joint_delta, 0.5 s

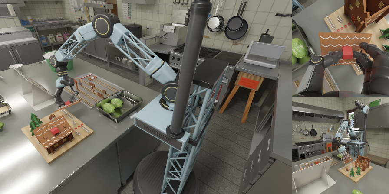R joints -17 48 4 80 16 73 -41, 694 311 162, -41 19 -89, 57 81 -9, 26, tips 0 -3 170, 30 66 178, 0 46 178, -30 66 178. Torso joints 568. Base. Camera -221 695 794, 47 -68 -57, -81 -59 3

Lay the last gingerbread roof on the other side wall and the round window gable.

R463598573325496664432486t500506496i500500500m500488498r500499500 B500500500
